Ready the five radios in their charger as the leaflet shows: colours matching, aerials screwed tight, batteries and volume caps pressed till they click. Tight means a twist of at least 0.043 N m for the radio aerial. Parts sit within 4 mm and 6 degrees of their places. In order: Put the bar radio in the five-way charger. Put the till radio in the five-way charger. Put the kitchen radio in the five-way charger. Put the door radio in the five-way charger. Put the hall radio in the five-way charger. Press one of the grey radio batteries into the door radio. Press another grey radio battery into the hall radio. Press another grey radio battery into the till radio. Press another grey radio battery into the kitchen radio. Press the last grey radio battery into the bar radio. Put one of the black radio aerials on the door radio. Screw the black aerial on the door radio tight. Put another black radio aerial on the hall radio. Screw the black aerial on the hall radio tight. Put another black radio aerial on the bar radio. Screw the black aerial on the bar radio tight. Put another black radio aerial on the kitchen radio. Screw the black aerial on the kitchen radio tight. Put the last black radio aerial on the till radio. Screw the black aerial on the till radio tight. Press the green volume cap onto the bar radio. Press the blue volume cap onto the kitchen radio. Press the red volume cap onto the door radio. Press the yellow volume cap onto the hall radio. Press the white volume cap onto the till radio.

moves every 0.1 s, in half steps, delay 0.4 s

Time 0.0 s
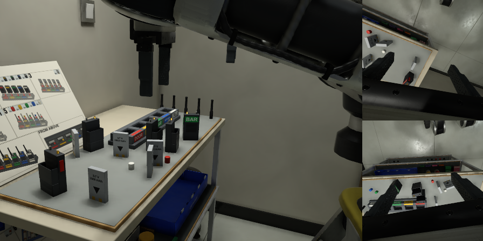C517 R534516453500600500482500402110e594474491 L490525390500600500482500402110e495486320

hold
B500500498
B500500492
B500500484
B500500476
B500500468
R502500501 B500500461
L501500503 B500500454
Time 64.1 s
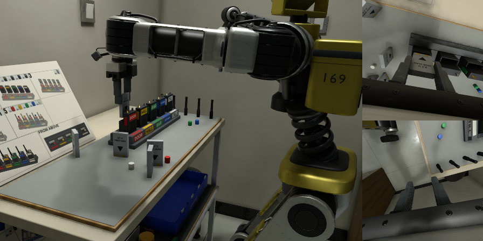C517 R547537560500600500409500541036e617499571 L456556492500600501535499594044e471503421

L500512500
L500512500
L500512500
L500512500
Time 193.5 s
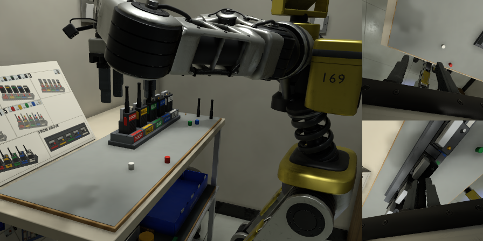C517 R474558523500600500593500537014e542490542 L464537417500600500519500598054e489502352

R500502500499612502500
R500502500500570500500
R499500502500526500500
hold
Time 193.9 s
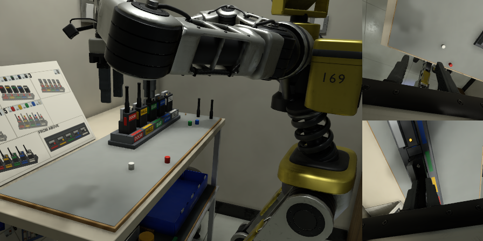C517 R474558523500600500587500451014e542487541 L464537417500600500520500598054e489502352

hold
R498502499500500500510
R498502499500500500509
hold
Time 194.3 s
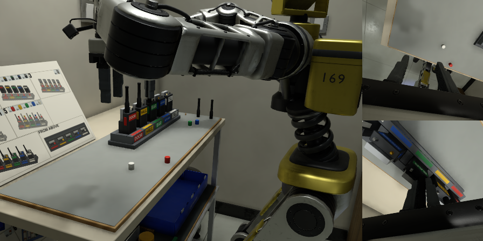C517 R474558523500600500559500419014e542485540 L464537417500600500519500598054e489502352

hold
R500498500500492500500
R500498500500450500500
R500500500500406500500
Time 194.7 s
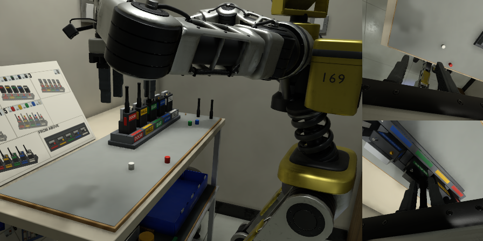C517 R474559523500600500559500419023e541485540 L464537417500600500519500598054e489502352

R500500500500384500500
R499500502500380500500
R499500502502380501500
R500500500502380501500
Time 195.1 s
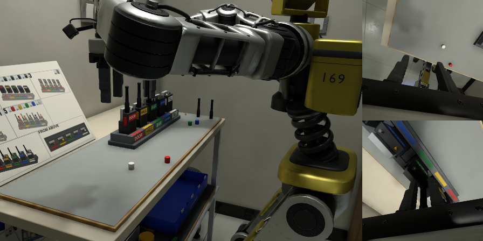C517 R474558523500600500577500436023e542486540 L464537417500600500519500598054e489502352

R501500498500380500500
R498500499500380500500
R498502499500380500500
R500500500500380500500e501506503
